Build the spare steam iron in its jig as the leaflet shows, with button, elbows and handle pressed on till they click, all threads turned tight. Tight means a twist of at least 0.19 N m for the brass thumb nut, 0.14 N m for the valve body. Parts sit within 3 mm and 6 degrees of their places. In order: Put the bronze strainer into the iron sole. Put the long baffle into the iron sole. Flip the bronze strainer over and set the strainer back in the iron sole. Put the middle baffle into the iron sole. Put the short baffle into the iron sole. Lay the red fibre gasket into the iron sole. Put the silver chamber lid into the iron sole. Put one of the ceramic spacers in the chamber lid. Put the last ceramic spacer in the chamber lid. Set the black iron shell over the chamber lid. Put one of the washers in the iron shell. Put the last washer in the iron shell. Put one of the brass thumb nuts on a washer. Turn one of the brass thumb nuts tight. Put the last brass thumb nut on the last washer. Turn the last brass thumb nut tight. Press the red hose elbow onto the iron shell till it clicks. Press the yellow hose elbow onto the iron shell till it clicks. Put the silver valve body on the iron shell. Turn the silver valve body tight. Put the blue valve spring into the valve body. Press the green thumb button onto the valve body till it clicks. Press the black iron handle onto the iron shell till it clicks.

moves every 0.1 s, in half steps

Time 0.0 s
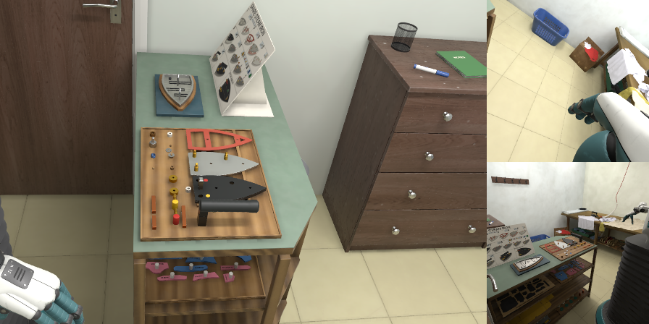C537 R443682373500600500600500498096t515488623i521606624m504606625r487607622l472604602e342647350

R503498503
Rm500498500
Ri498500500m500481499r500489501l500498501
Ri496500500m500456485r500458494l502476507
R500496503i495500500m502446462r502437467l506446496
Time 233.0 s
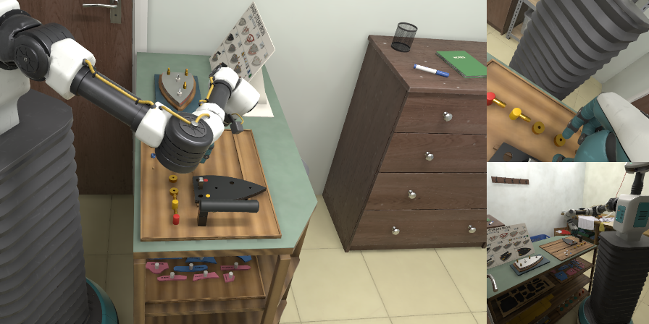C537 R497713524499600500400499490011t515528625i515565625m506543574r490540566l479539560e491651459

B489475512
B490478511
B491481510
B492484508
B494487507
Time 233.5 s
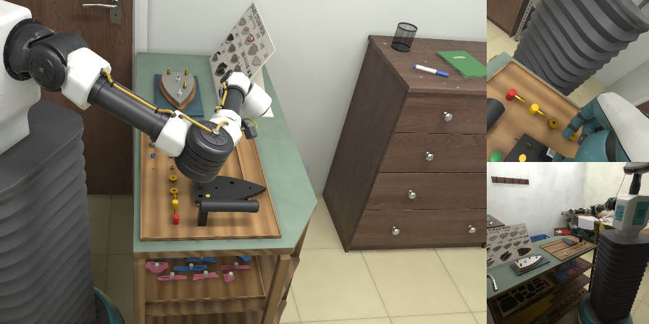C537 R504713519499600500401499487011t515528625i515565625m506543574r490540566l479539560e501651454

B495490505
B496492504
B497495502
hold
hold
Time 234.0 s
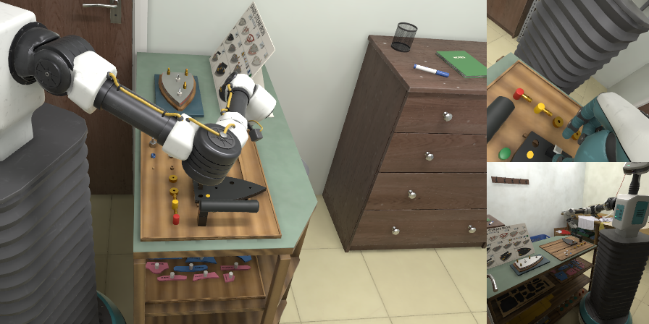C537 R507713518499600500401499485011t515528625i515565625m506543574r490540566l479539560e504651452

hold
R488512510t500499500i500501500
R479530518
R471556525499500498500
R474572525
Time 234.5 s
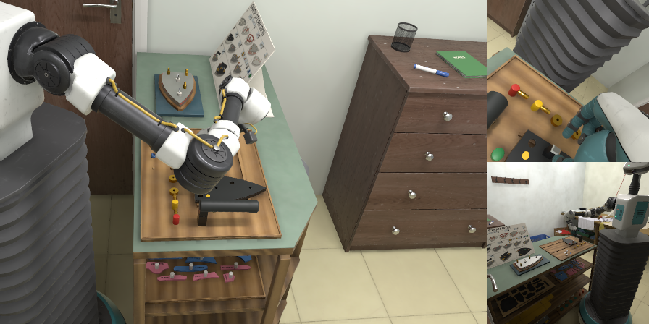C537 R503719521500600500401500485013t515527625i515566625m506543574r490540566l479539560e499663455

R480572517
R491556508
R497536500
R499520498
R500510500
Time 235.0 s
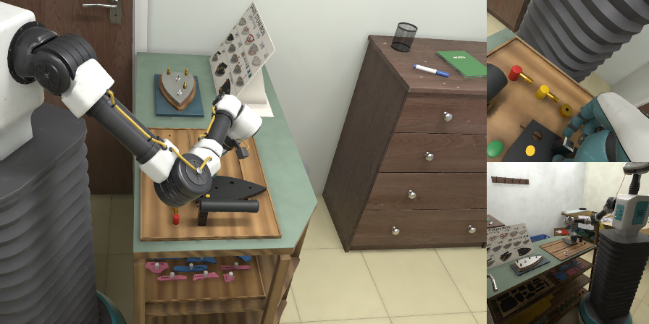C537 R501732523500600500401500485013t515527625i515566625m506543574r490540566l479539560e491677460

R498506501
hold
hold
hold
Rt500506500i500495500
hold
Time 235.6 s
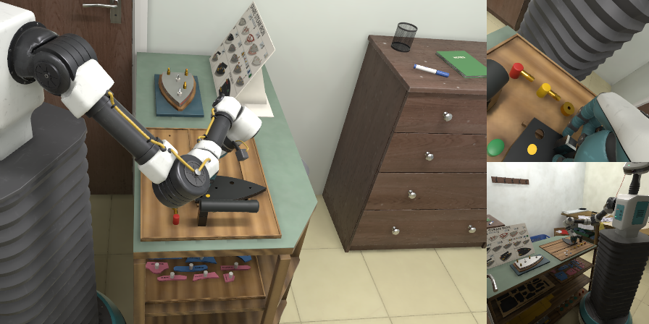C537 R501733523500600500401500485011t515528625i515565626m506543574r490540566l479539560e490678460

Rt500506500i500495500
Rt500505500i500494500
Rt500505500
Rt500500499i501494500
Rt501509497i502491497
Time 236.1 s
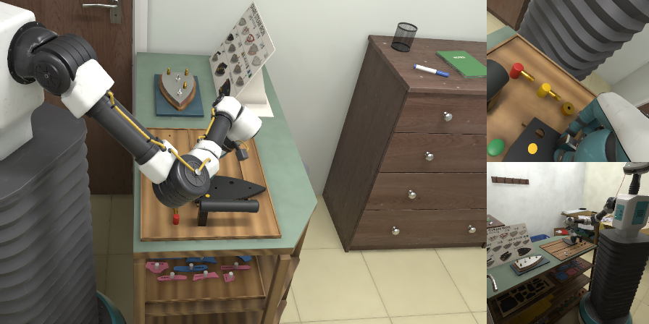C537 R501733523500600500401500485002t515534625i516559626m506543574r490540566l479539560e490678460

Rt503524490i505477489m500500498r500501498l500500498
Rt505538480i507466479m500500497r500500497
Rt505540478i508464477m500500497r500500497l501500497
Rm500500497r500500497
Rm500500497r500500497l501501497
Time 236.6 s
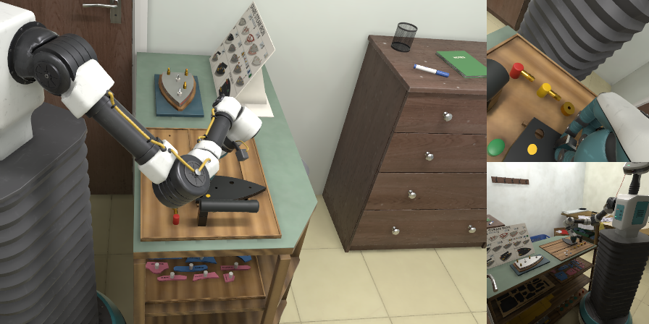C537 R501733523500600500401500485000t515536624i516556625m506544570r490540562l479539557e490678460

Rm500500497r500500497
Rm500500497r500500497l500500498
Rm500500497r500501497l500500498
hold
R497490500m500500497r500501498l500501498
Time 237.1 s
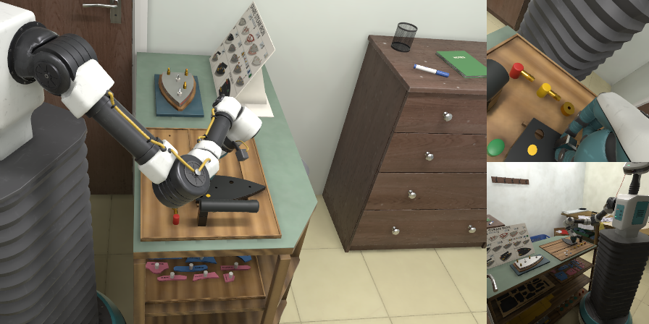C537 R501733523500600500401500485000t515536624i516556625m506544566r490541558l479540553e490678460

R497484500
R497478500
R498476501t506539478m500501498r499501499l500501499
R498468501
R498454501
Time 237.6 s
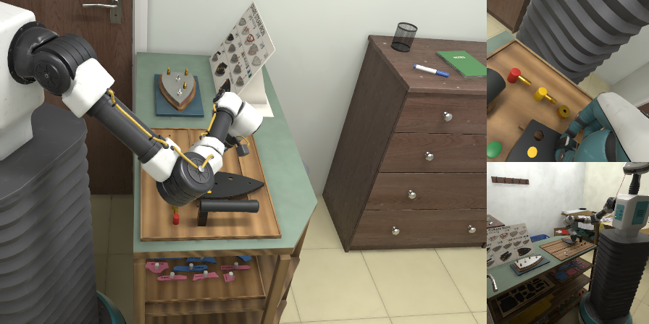C537 R501729523500600500401500485000t514536624i516556625m506545563r490542556l478541551e492675459

R497428500
R498406501
R499406514500510500500
R499422533500520500500
R498452559500536500500
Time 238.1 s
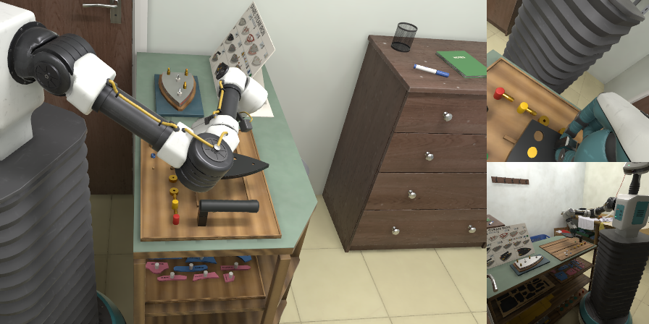C537 R501710525500600499400500492000t514536624i516556625m506545562r490542556l478541551e501660457

R501476581500548500500
R500494592500556500500
R502498595502560499500
R501498594502560499500t508540478i508465478r500501499
R501496594502558499500
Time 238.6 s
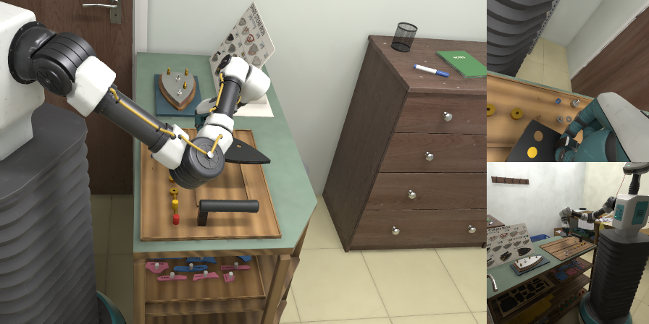C537 R502707547499600499407500537000t514536624i516556625m506545562r490542556l478541551e496672470

R500496592502558499500
R500496595500560497500
R501498594500560497500
R501498594500560497500
R501498594500560497500
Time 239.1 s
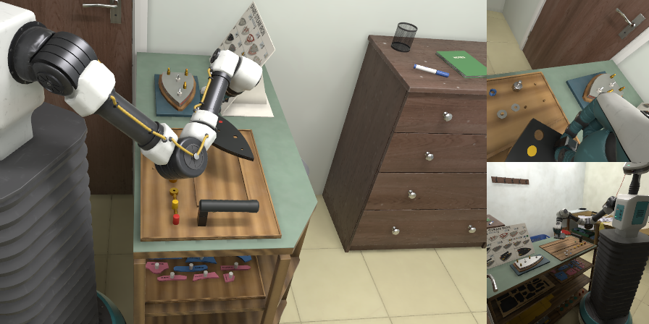C537 R503707570499600500437500578000t515536624i516556625m506545562r490543556l478541551e486683487

R501496594500560497500
R500496592500558497500
R500496587500556497500
R500496568500544497500
R499496545500530497500
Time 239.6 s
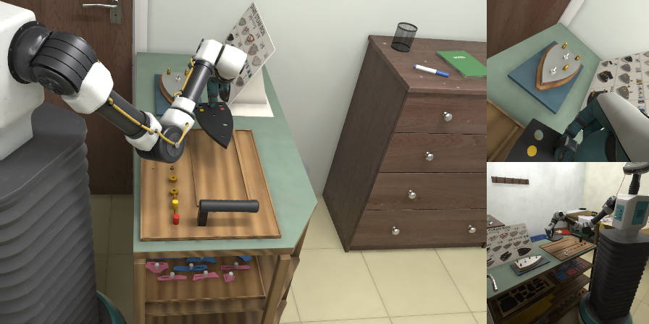C537 R503707592498600500479500598000t515536624i516556625m506545562r490543556l478541551e472688507

R500498521500516497500
hold
R499496498500502497500
hold
hold
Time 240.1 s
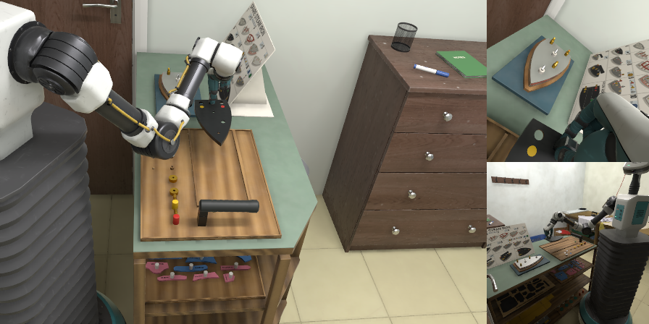C537 R504707595500600500486500599000t515536624i516556625m506545562r490543556l478541551e470688510

B502502500
B508507500
B517515501
B526524502
B533532502
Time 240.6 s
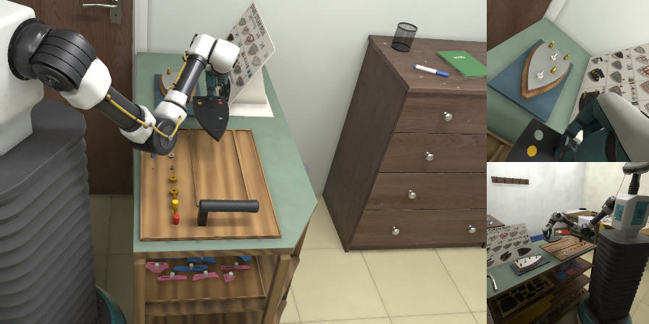C537 R501707602500600501486499599000t515536624i516556625m506545562r490543556l478541551e466688518

B539537502
B544541502
B546543502
B546543502
B544540503
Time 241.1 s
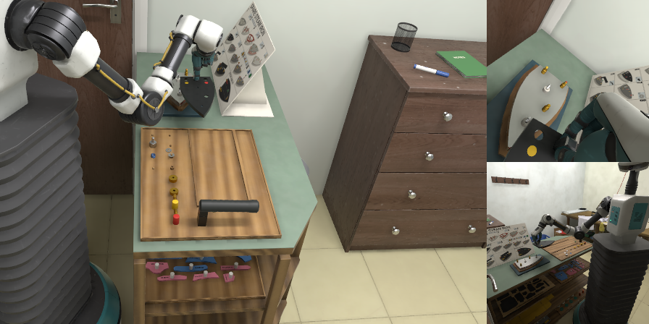C537 R488707633500600500485500599000t515536624i516556625m506545562r490543556l478541551e454688547

B541538503
B535533502
B528526501
B519518501
B511510501
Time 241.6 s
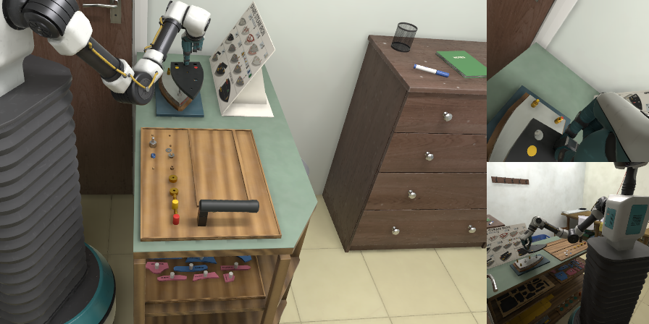C537 R478707655500600500485500599000t515536624i516556625m506545562r490543556l478541551e446688568

hold
hold
hold
hold
hold
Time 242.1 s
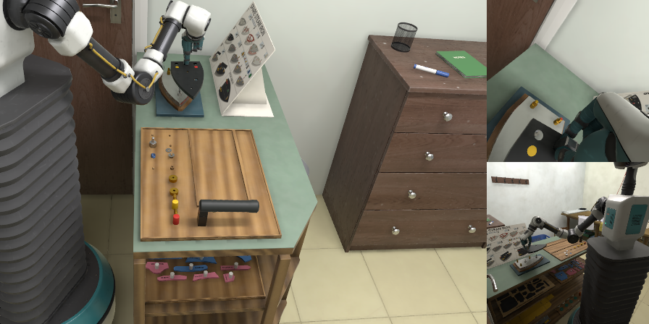C537 R478707655500600501485499599000t515536624i516556625m506545562r490543556l478541551e445688569

hold
hold
Rt509540478i508466479
hold
hold
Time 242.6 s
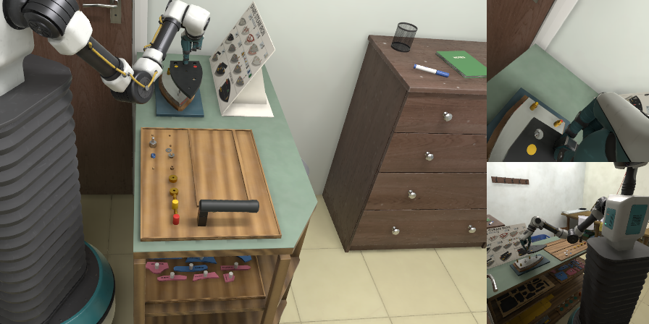C537 R478707656500600500484500599000t517535624i516556625m506545562r490543556l478541551e445688570

hold
R485502529496500498500
R474506559492500499500t503540477
R462512588490500501500
R460516592487502500500t500539478
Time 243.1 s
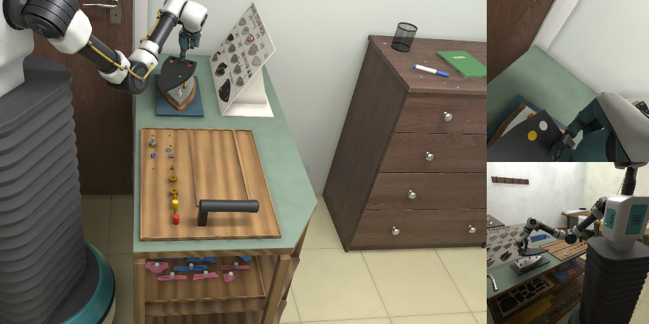C537 R474709666500600496485504599000t522536624i516556625m506545562r490543556l478541551e439684581

R466532568
R480542535496500498500
R494536508499500498500
R497514500
R497500500t499539478i508465478
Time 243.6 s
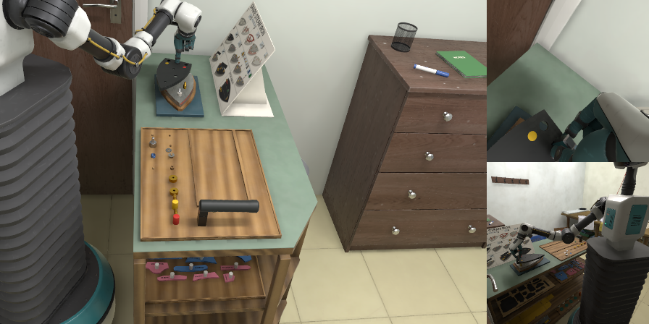C537 R470718675500600492485508599000t521536624i516556625m506545562r490543556l478541551e434680590

hold
hold
hold
hold
hold
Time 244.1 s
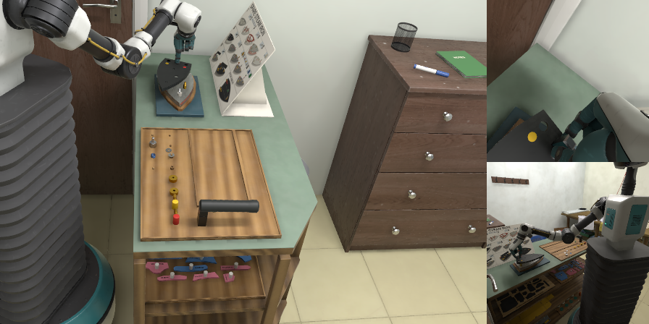C537 R470718675500600492485508599000t520536624i516556625m506545562r490543556l478541551e434680590

R499496496t498539478
R498494494
hold
hold
hold
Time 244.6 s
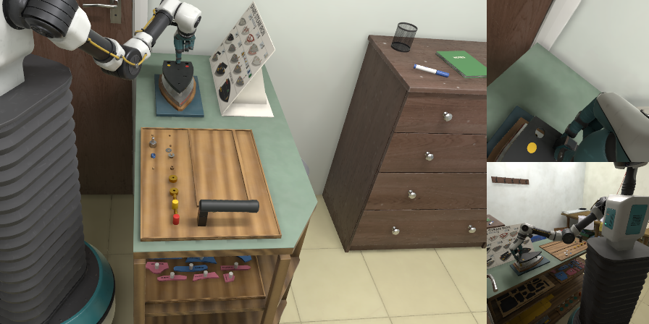C537 R470718675500600492485508599000t515536624i516556625m506545562r490543556l478541551e434680589

R497496500499496498500
R497496500500492497500
R497496500503486495500
R499496498503482495500t511538479
R499496498503482495500
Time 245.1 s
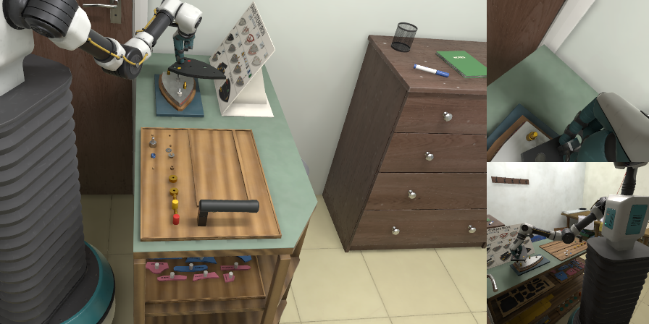C537 R470718675503600494476507597000t503539622i517554624m506545562r490543556l478541551e434680590

R499494498503486497500t518537480
hold
Rt521536480
hold
R497496500500500497500t522537480i507468480
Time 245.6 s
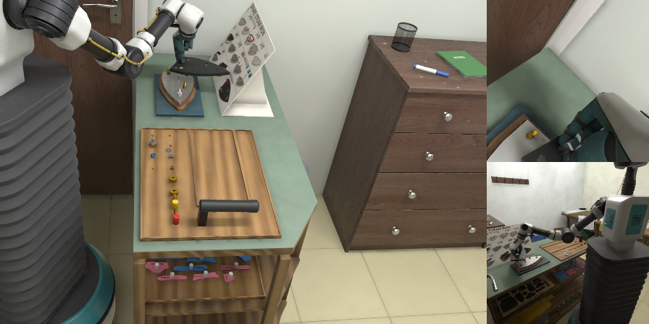C537 R470718675504600495471506596000t503539622i517553624m506545562r490543556l478541551e435680589

hold
Rt523537479
R497496500497500500500
R498494501493500504500
R501494504484498506500t523539478
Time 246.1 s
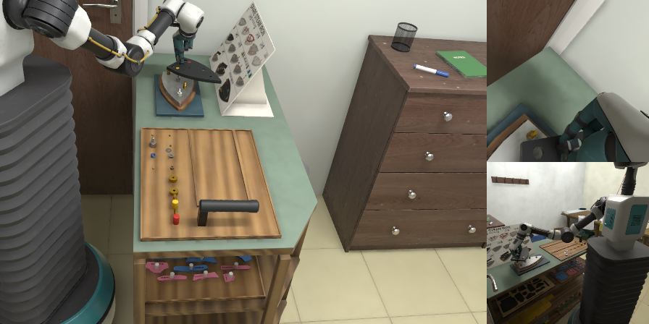C537 R470718675504600493471508595000t507537623i517554624m506545562r490543556l478541551e435678591

R504492507477496510500
R503494510474496509500
R502492509475498508500t514541476i507467480
R500494506481498506500
R498492501487498503500t494534481i508467480
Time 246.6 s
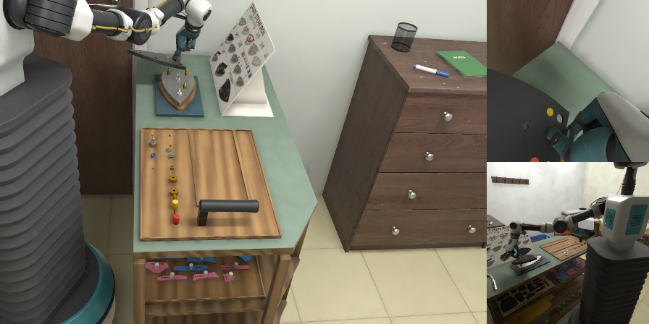C537 R472718677496596473467524591000t538554615i517551623m506545562r490543556l478541551e439658603

Rt485524487i507467479
R496494495496500501500t484517492i507470481
R496494495498500501500
hold
hold
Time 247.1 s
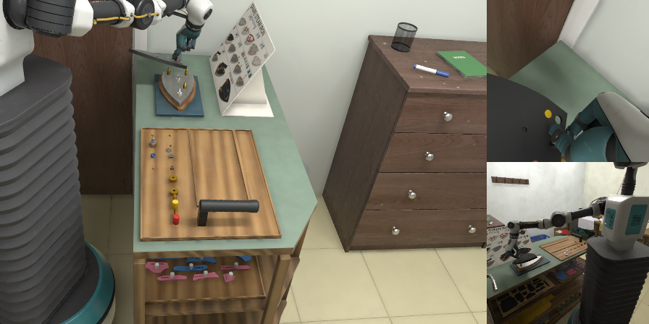C537 R472718677495595471467526591000t538555615i517550623m506545562r490543556l478541551e440647607

hold
hold
hold
R495492494501500502500
R495488494503498500500
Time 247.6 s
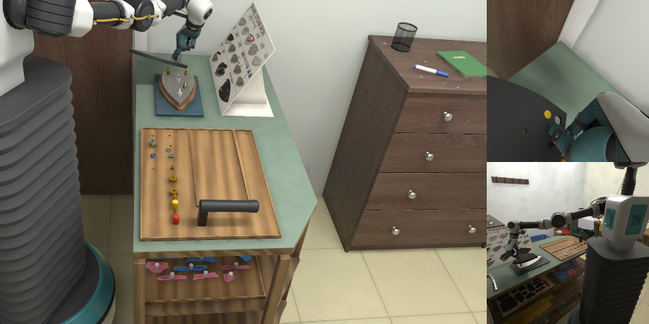C537 R472717677495596471466526591000t538555615i517550623m506545562r490543556l478541551e440649607

R495488494509494498500
R495486494513490494500
R495490491516488494500
R495490491516488494500
R496492493518486493500
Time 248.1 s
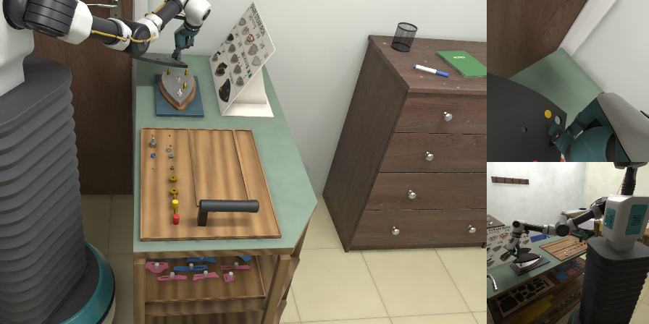C537 R472716676502598481460518590000t538555615i517550623m506545562r490543556l478541551e438665599

R495494494518486493500
R496494493516486494500
R496494493516488494500
R498494494516488494500
R496494495518486493500
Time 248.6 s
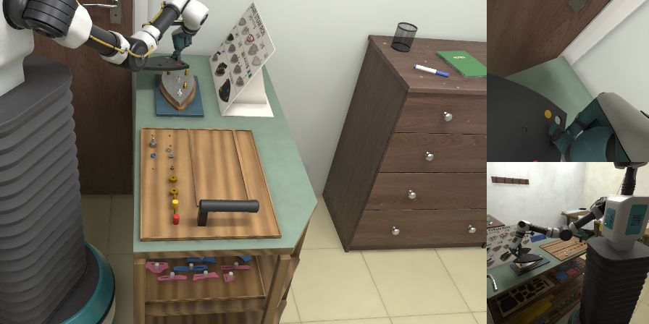C537 R471715676510600498450506586000t538555616i517550623m506545562r490543556l478541551e438675593

R498494494518486493500
R496494493516488494500
R498494494513490497500
R496494498509492498500
hold
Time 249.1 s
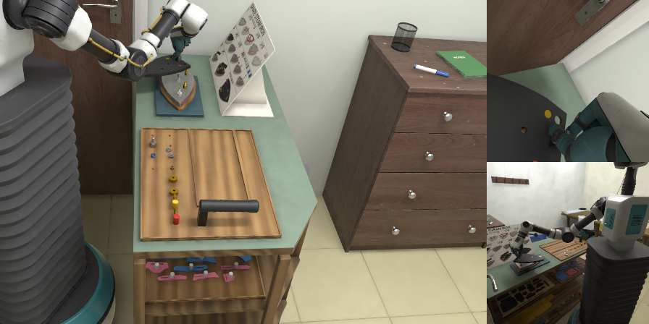C537 R472715675513599510443499582000t538555615i517550623m506545562r490543556l478541551e438680587

hold
R497494497500500500500
R497494497
hold
R500496497
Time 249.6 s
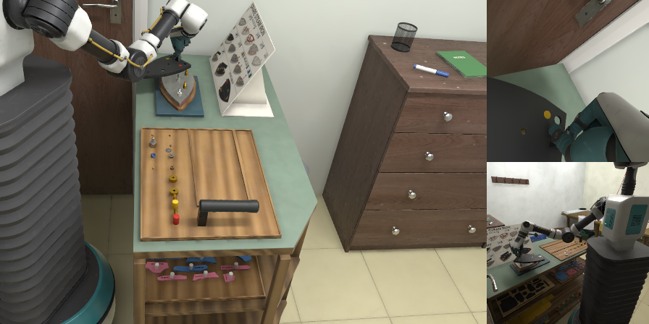C537 R472715675514598511442499582000t538555616i517550623m506545562r490543556l478541551e438680587

R502496493500502500500 B501500502
R504496489 B502500505
R507496484500504500500 B503499508
R510496478 B503499509
R515496471498506501500 B504499511
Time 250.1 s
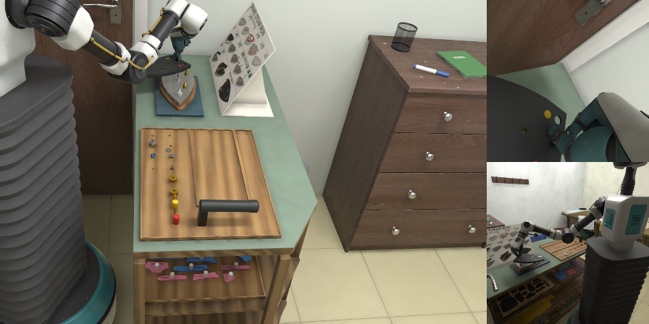C537 R472715675514598511442499582000t538555615i517550623m506545562r490543556l478541551e439682586

R517496464498506501500 B505499514
R517496462500508500500 B506498516
R520496459500508500500 B507498518
R525496455500508500500 B507498520
R527496451498508501500 B508498521
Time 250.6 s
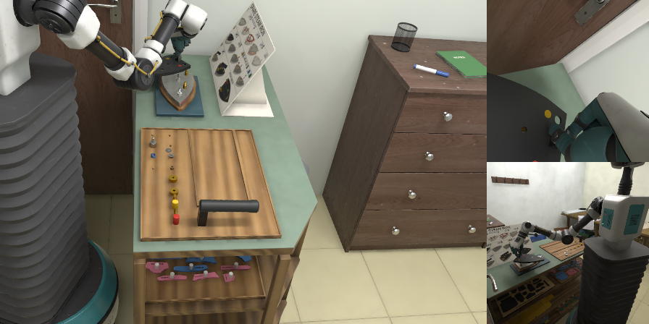C537 R472715675514598511443499582000t538555616i517550623m506545562r490543556l478541551e444686585

R527496448498508501500 B508497522
R530494446498510501500 B509497523
R531496444500510500500 B508498524
R532496441500510500500 B509498524
R527496443500510500500 B509498525
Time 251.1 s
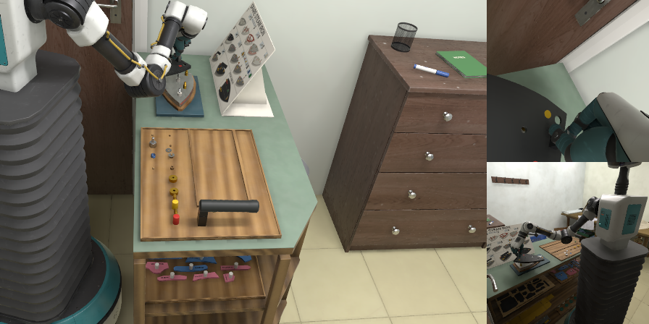C537 R472715675514598511443498582000t538555615i517550623m506545562r490543556l478541551e452689581

R530494443498510501500 B509497525
R531496444498510501500 B509497525
R531496444500510500500 B509497523
R530496446500510500500 B509498523
R527496448500510500500 B508498522
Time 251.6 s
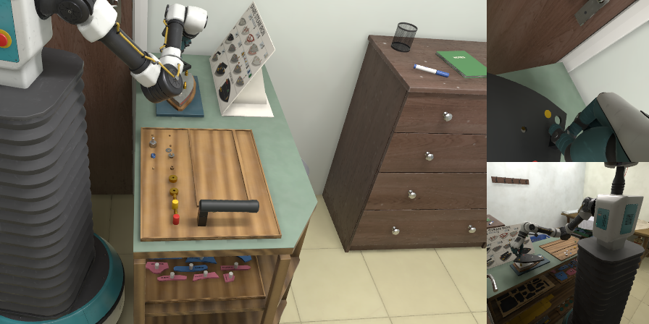C537 R472715675514598511443499582000t538555615i517550623m506545562r490543556l478541551e465687576

R524494451498510501500 B508498521
R522496452498508501500 B507498520
R522496458498506501500 B506498518
R520496462500506500500 B506498516
R517494467500506500500 B505499514
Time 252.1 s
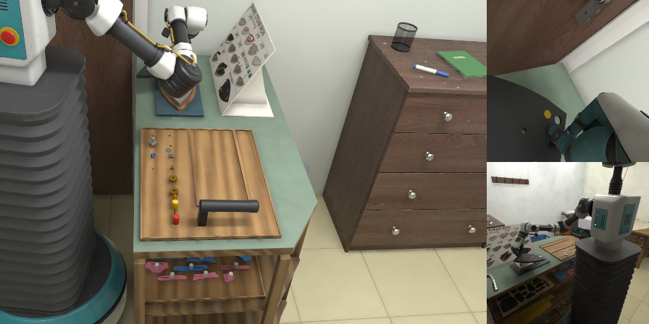C537 R472715675514598511443499582000t538555615i517550623m506545562r490543556l478541551e479677572

R513496473500506500500 B505499512
R510496478 B504499510
R507496481 B503499507
R507498489498502501500 B501500505
R502496493
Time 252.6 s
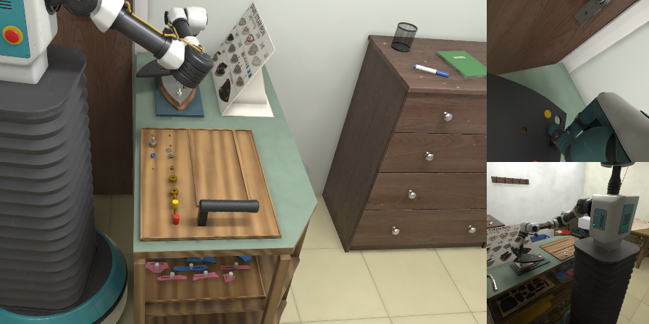C537 R472715675514598511443499582000t538555616i517549623m506545562r490543556l478541551e486668571

hold
hold
hold
hold
R494496500500494500500
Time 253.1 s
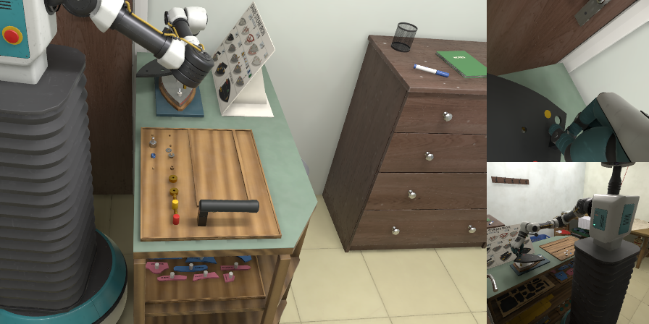C537 R472715675513598511443499582000t538555615i517549623m506545562r490543556l478541551e486667571

R490496498500486500500
R486496496500478500500
R484496493500472500500
R484496493500470500500
R484496493500468500500
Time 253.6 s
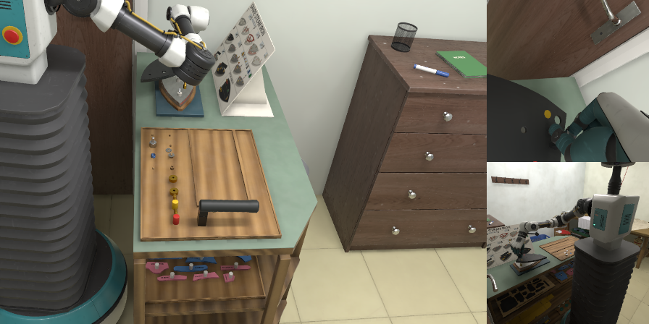C537 R469715674511598514427498568000t538555615i517549623m506545562r490543556l478541551e487666572

R482496494500468500500
R481496493500468500500
R481496493500470500500
R482496494500470500500
R482496494500468500500
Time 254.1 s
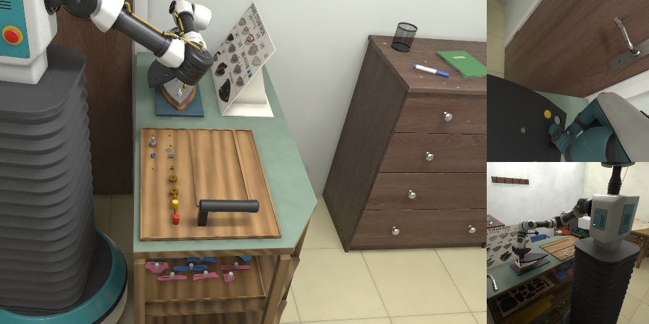C537 R465715672507598518411498546000t538555615i517549623m506545562r490543556l478541551e486668575

R482496494500468500500
R484496493500470500500
R481496493500470500500
R482496494500470500500
R482496494500470500500
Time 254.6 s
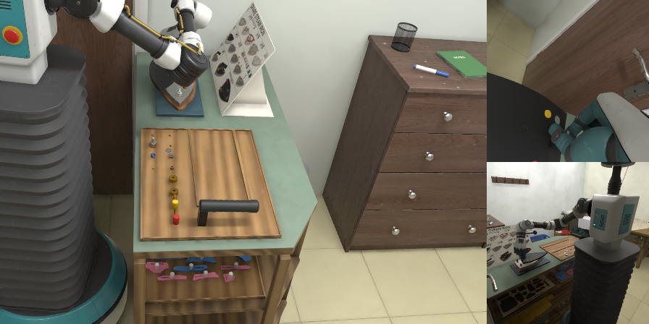C537 R461715671502598520402498521000t538555615i517549623m506545562r490543556l478541551e482672580

R485496495500474500500
R488496495500480500500
R495496497499490498500
R497496497499496498500
hold
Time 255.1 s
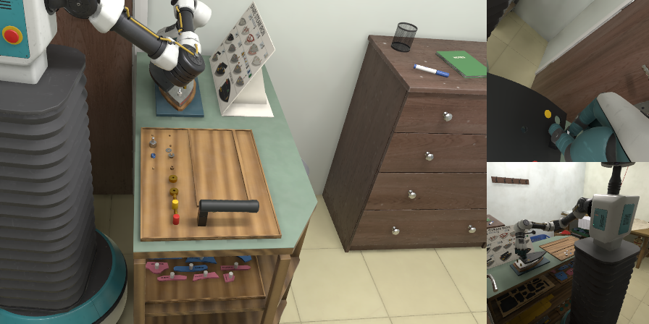C537 R459715670500598520400498509000t538555615i517549623m506545562r490543556l478541551e480674583

hold
R497496500
R503496503
R513496510
R527498516
